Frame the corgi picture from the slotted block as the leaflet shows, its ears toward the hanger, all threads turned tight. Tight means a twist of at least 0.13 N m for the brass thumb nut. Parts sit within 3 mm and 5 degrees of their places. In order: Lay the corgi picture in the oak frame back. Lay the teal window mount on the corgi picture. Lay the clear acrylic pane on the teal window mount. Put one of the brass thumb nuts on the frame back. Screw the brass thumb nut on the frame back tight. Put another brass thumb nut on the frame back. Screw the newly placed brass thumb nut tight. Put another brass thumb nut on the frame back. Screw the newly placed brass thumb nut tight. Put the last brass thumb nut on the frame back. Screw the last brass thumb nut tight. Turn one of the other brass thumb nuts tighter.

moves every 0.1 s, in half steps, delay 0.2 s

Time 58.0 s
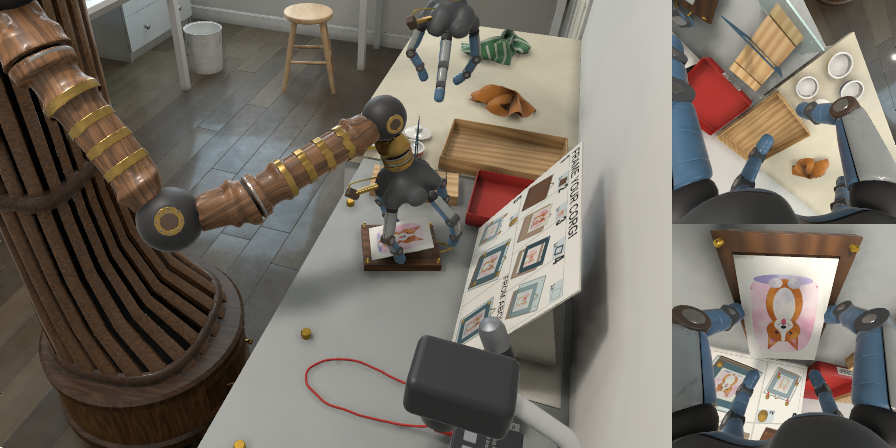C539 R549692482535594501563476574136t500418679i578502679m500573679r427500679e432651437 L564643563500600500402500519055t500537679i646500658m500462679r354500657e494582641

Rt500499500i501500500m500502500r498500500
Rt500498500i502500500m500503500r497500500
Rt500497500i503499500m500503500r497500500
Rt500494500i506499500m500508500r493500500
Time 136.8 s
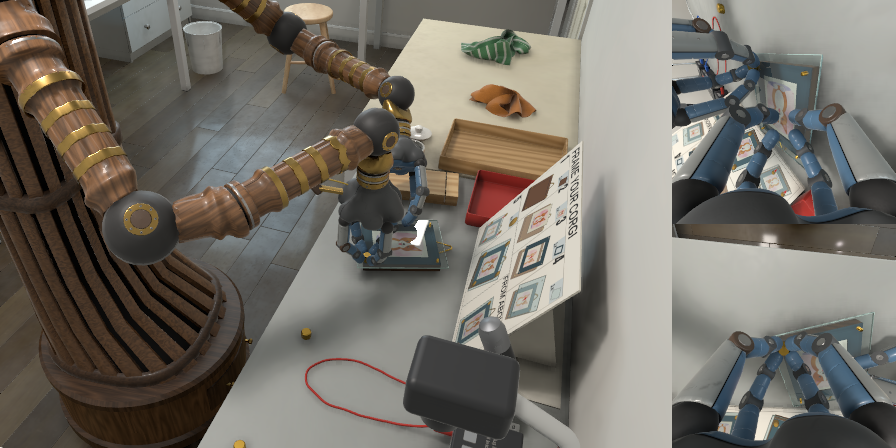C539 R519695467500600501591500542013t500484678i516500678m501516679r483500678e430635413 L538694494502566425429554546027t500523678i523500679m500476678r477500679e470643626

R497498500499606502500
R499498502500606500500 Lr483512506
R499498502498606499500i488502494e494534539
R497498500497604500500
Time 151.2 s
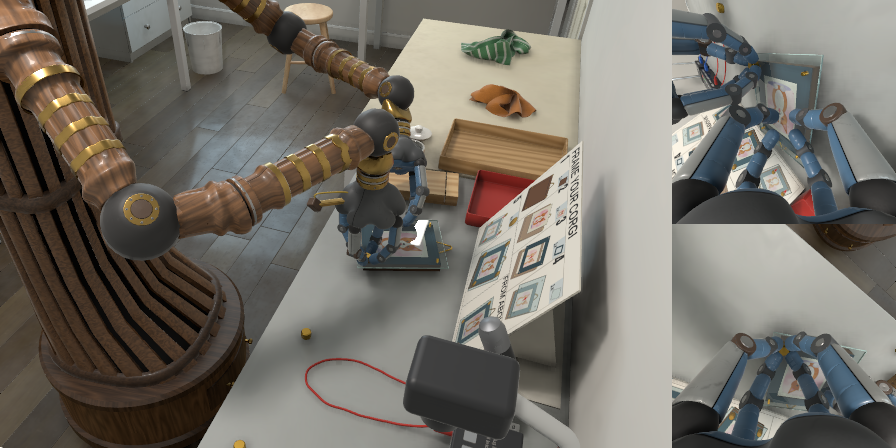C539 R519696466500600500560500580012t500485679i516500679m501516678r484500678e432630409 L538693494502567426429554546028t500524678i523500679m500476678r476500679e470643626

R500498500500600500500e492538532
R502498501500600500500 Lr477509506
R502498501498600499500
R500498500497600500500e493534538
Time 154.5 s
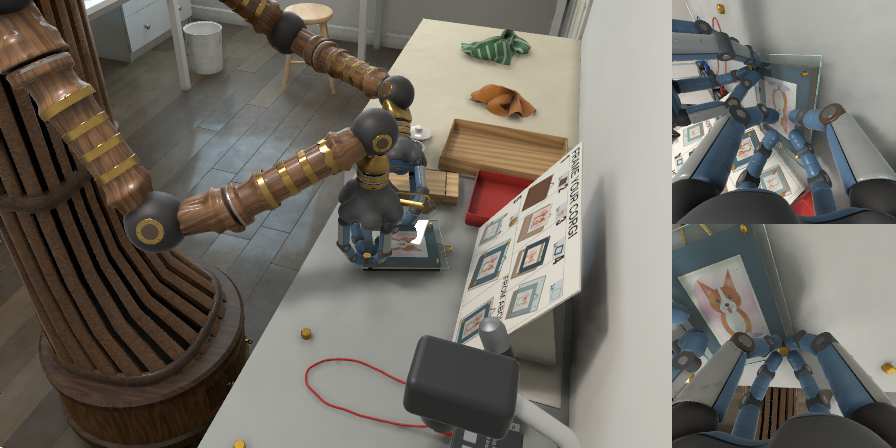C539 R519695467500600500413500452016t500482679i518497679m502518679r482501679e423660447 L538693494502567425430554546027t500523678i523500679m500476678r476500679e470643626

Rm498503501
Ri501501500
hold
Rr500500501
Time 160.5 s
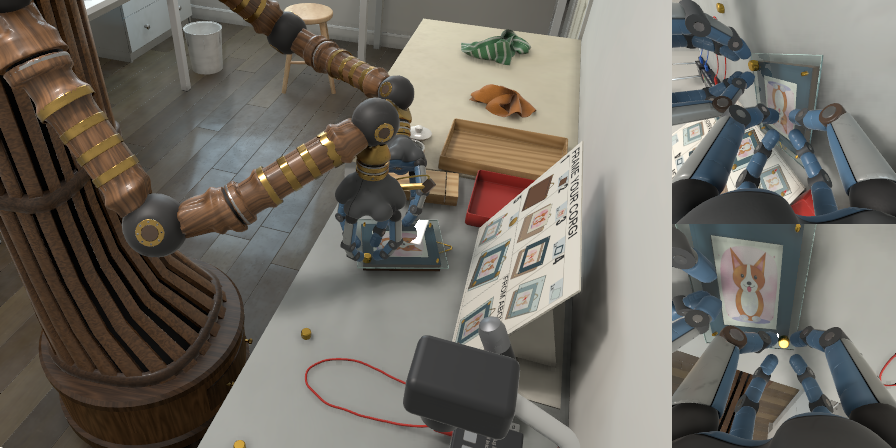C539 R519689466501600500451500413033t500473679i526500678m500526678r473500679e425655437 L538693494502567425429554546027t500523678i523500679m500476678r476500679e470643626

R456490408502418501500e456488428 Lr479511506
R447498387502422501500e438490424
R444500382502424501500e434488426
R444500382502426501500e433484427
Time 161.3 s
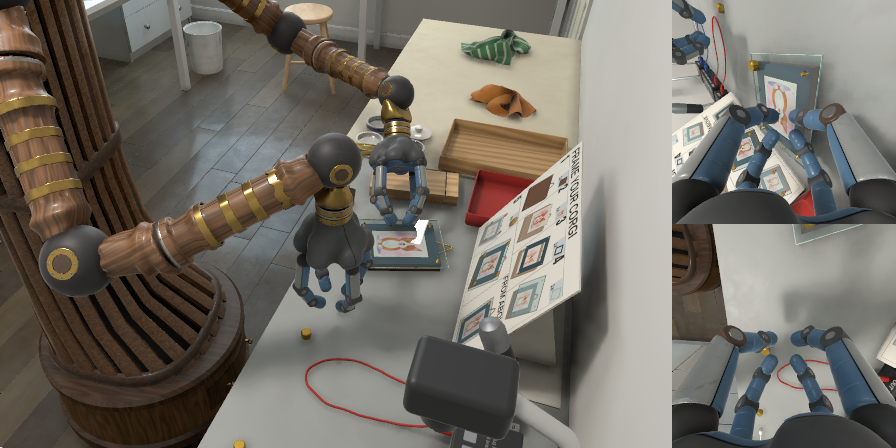C539 R499687423501600500563499422034t500473679i527500679m500526678r473500679e400648407 L538693494502567425430554546027t500523678i523500679m500476678r476500679e470643626

R445500383499426502500e435456437
R446500386500426500500e437454441
R447500387500426500500e440452446
R449498394500430500500e445452453
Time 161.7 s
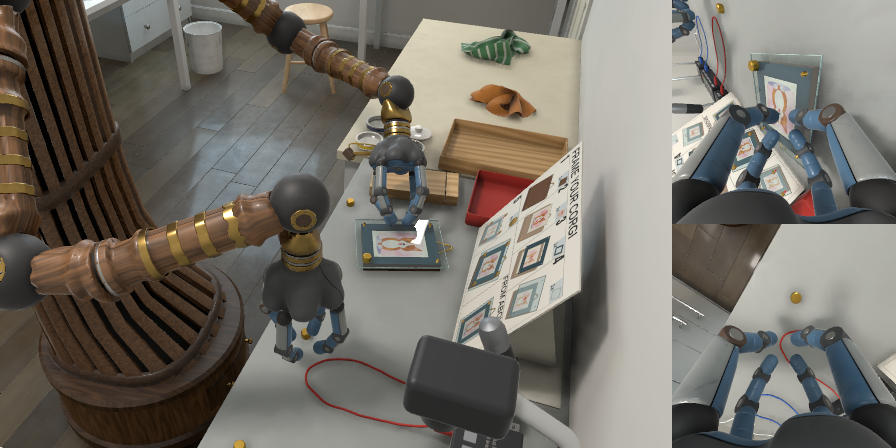C539 R487687398501600500595499468034t500473679i527500679m500526678r473500679e385639393 L538693494502567426430554546027t500523679i523500679m500476678r476500679e470643626

R453498403500436500500e452452461
R457498413499442502500
R462500423499450502500
R469506436500458500500
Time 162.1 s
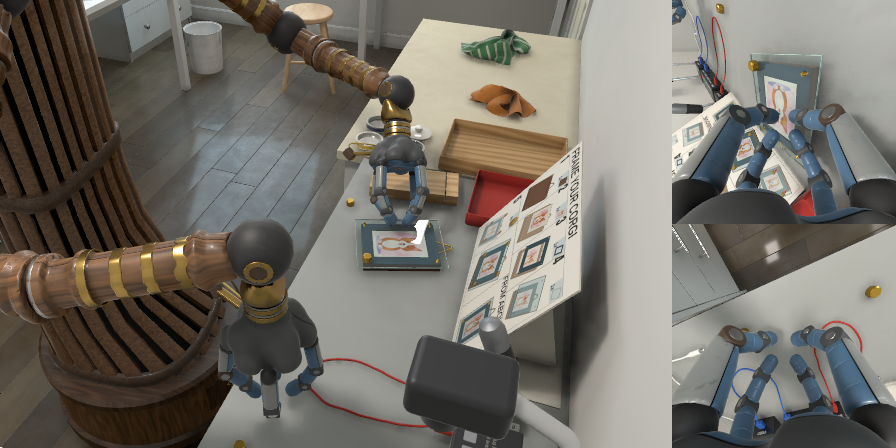C539 R477687376500600500598500517034t500473679i527500679m500526678r473500679e374629384 L538693494502567426430554547027t500523679i523500679m500476678r476500679e470642626

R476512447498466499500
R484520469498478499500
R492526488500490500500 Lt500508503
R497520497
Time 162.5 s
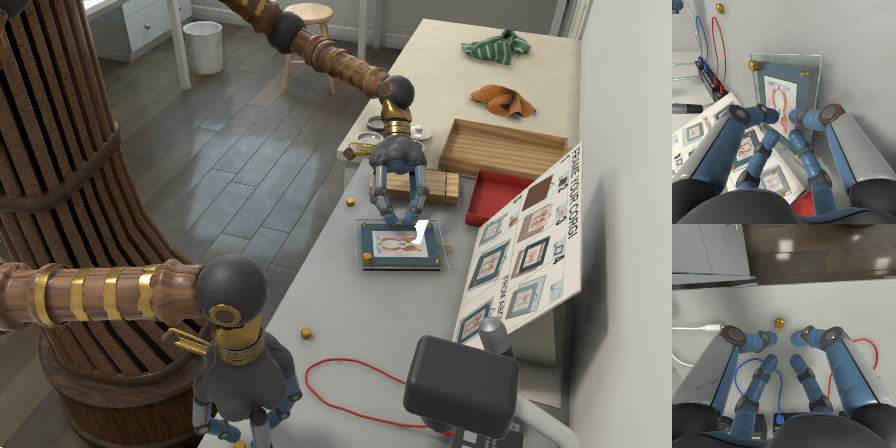C539 R472690364501600501591499542034t500473679i527500679m500526678r473500679e369625382 L538693494502567426430554547027t500523679i523500679m500476678r476500679e470642626

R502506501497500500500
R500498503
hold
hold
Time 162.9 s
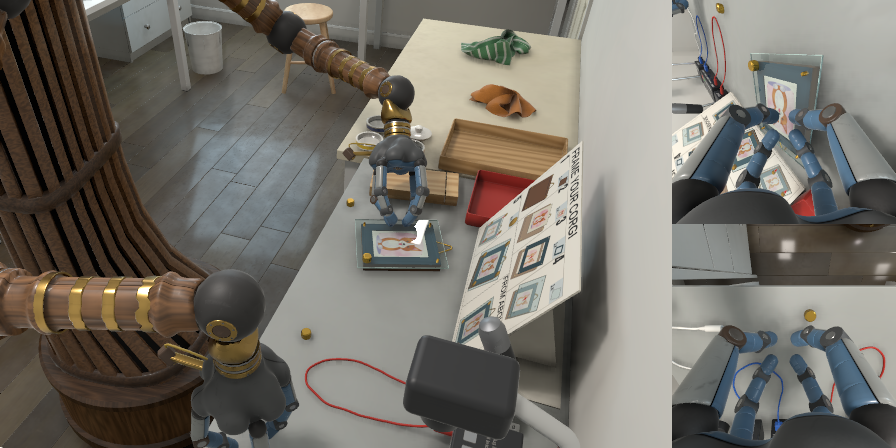C539 R471693364500600500590500543034t500473679i527500679m500526678r473500679e369626382 L538693494502567426430554546027t500523678i523500679m500476678r476500679e470642626

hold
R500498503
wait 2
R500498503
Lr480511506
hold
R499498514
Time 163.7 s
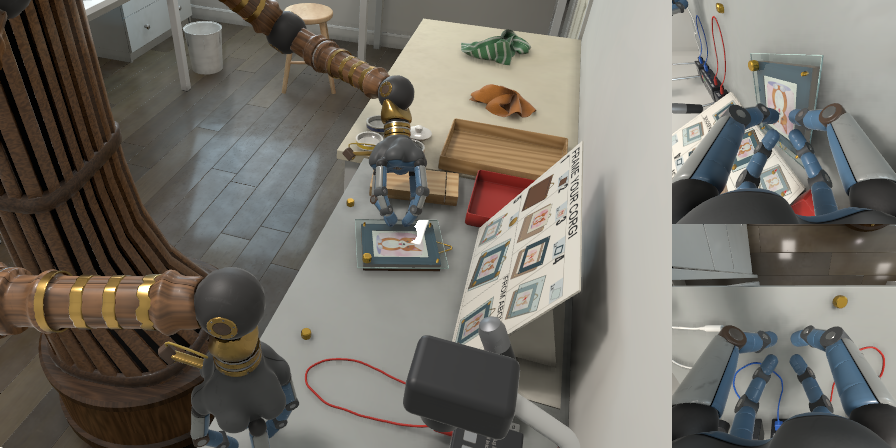C539 R471693364500600500590500543034t500473679i527500679m500526678r473500679e369626382 L538693494502567426430554546027t500523678i523500679m500476678r476500679e470642626

R497498536e496504502
R494498555
R493498566
R493500569
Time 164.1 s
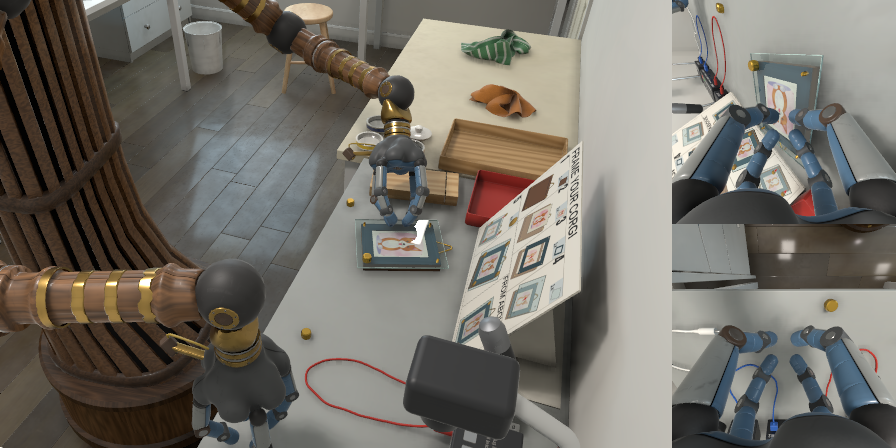C539 R471693369500600500590500543034t500473679i527500679m500526678r473500679e368627383 L538693494502567426429554546027t500523678i523500679m500476678r476500679e470643626

R494500565
R496500556
R496498543
R496498530
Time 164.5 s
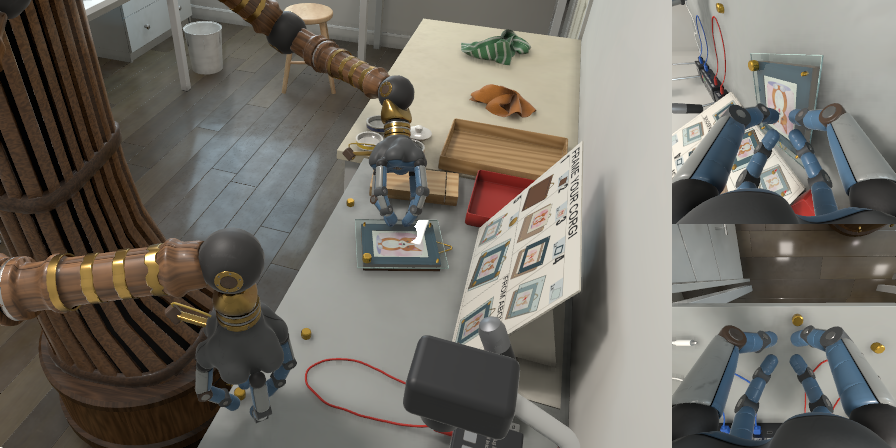C539 R470693383501600499590500543034t500473679i527500679m500526678r473500679e366631386 L538693494502567426430554546027t500523678i523500679m500476678r476500679e470643626

hold
R499500504
hold
Lt500508504
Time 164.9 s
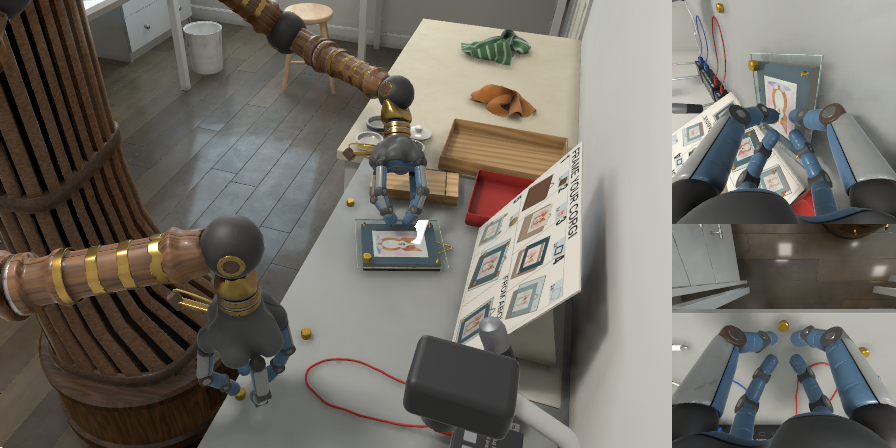C539 R469693388500600500590500543034t500473679i527500679m500526678r473500679e365633387 L538693494502567426430554546027t500523678i523500679m500476678r476500679e470643626

R493504505t500501499i498500499m500499499r502500499e497496497
R481512508t500504498i494500497m500494497r507500497
R475520508t500501500i499500500m500499500r502500500
R477528510t500502499i497500499m500497499r504500498
R485530509t500504498i494500497m500494497r507500497
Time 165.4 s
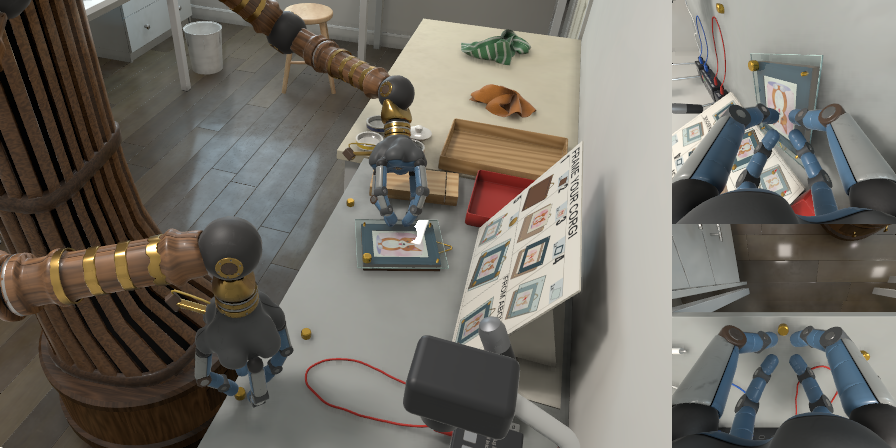C539 R466695388500600500590500543028t500475677i524500677m500523677r477500677e362634388 L538693494502567426430554546027t500523679i523500679m500476678r476500679e470642626

R495528503t500506497i491500496m500491496r509500496
R499522502t500501502i500500503m500501503r500500503
R499510502500498500500i503500504m500503504r497500504 Lt500508503
R499500502t500500502i508500503m500502503r493500503
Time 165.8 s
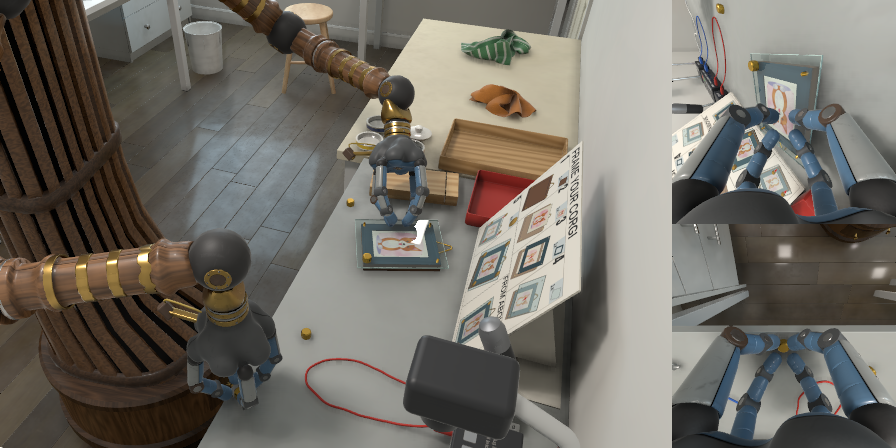C539 R464701389500600500590500543019t500479676i519500675m500518675r483500675e360636390 L538693494502567426430554547027t500523679i523500679m500476678r476500679e470642626

R500498500500500500500t500503501m500497501
Rt500504501m500496501
Rt500504500m500496500 Lr480511507
Rt500505500m500495500
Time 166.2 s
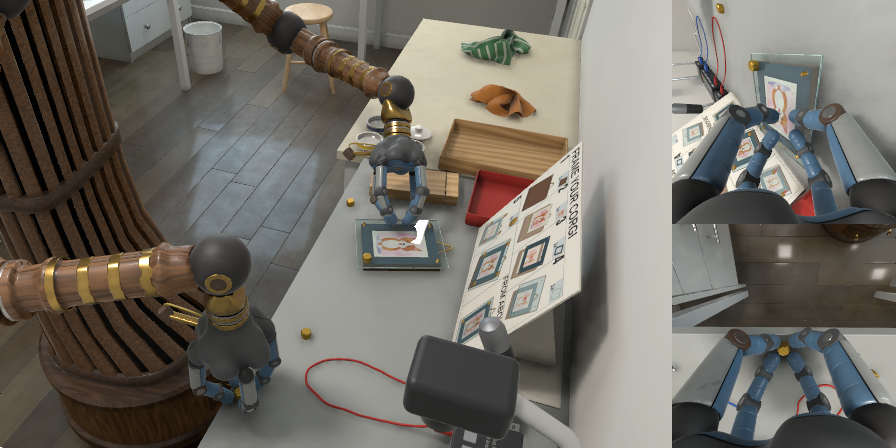C539 R464702389500600500590500544019t500481679i525500678m500519679r477500679e360637390 L538693494502567426430554546027t500523678i523500679m500476678r476500679e470642626

Rt500501500i499500500m500498499r501500500
R499490502t500504498i494500498m500494497r506500498
R500468503t500506495i490500495m500489493r510500495
R513448513500490500500t500508495i490500495m500488493r511500495
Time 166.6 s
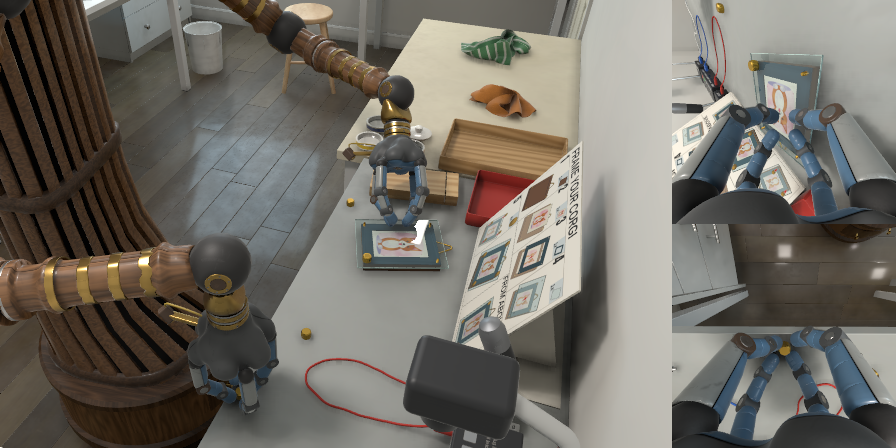C539 R464701389500600500590500544015t500483680i526500679m500518680r476500679e360637390 L538693494502567426430554546027t500523678i523500679m500476678r476500679e470643626

R538444533500472500500
R562456553499450502500t500508496r504500498 Lr480510506
R584476571499432502500
R595488580500424500500e610458479
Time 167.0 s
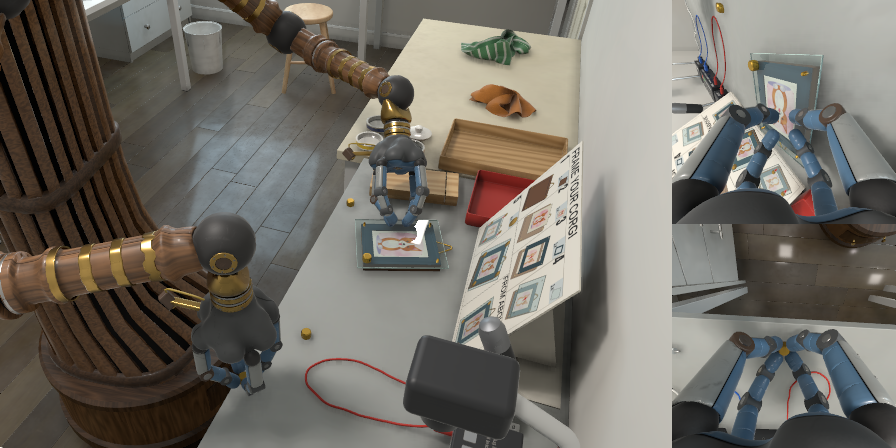C539 R467693392500600500585500552013t500484678i518500675m500516678r484500675e364633387 L538693494502567426430554546027t500523678i523500679m500476678r476500679e470643626

R597492581501422498500e614458487
R595492580501422498500
R595492583501422498500
R597490581501422498500
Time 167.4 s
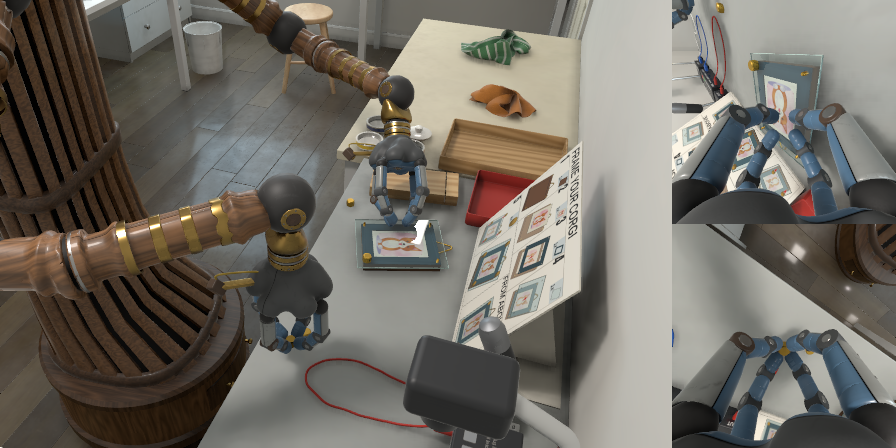C539 R489689411499600500539500592013t500484678i518500675m500516678r484500675e393622383 L538693494502567426429554546027t500523678i523500679m500476678r476500679e470643626

R597490581501422498500
R597492581501422498500
R597492581500422497500e612458542
R597492581500422497500e609456550
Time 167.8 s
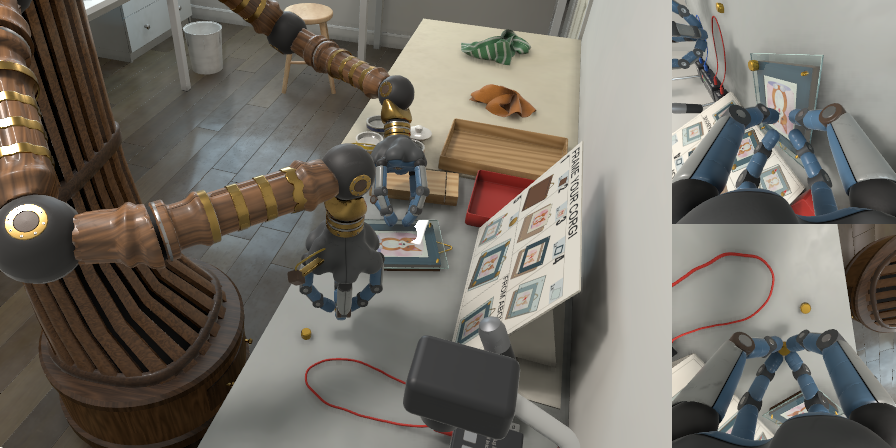C539 R510687428499600500480500598013t500484678i518500675m500516678r484500675e419614388 L538693494502567426429554546027t500523678i523500679m500476678r476500679e470643626

R595490580501422498500
R590490576503424497500
R585492569501430496500
R578494563500438497500
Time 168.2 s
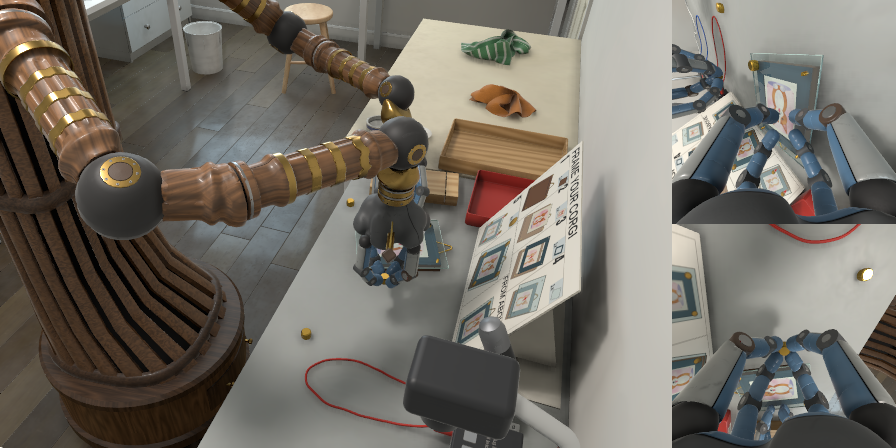C539 R529686444498600500434499575013t500484678i518500675m500516678r484500675e437607398 L538693494502567426429554546027t500523678i523500679m500476678r476500679e470643626

R570494557500444497500
R561494549501450496500e556478561
R551496542500458497500
R542500531500468497500
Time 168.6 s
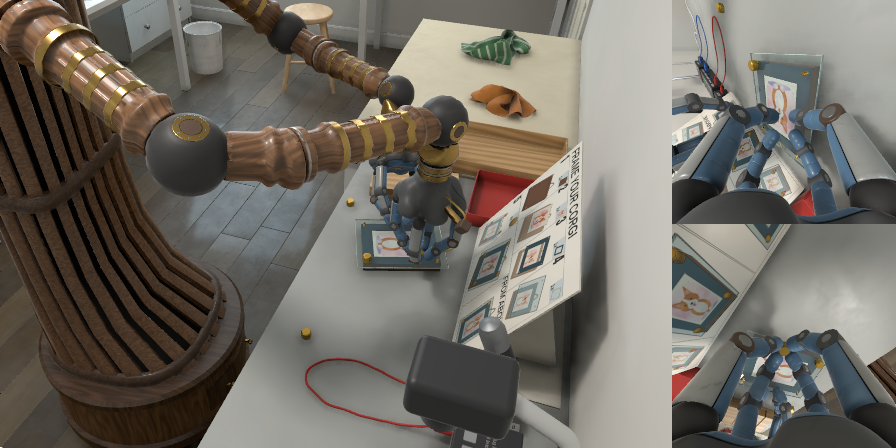C539 R548684460499600500405499531013t500484678i518500675m500516678r484500675e457600416 L538693494502567426429554546027t500523678i523500679m500476678r476500679e470643626

R531506522501476498500
R518508512501484498500
hold
Lr480510506
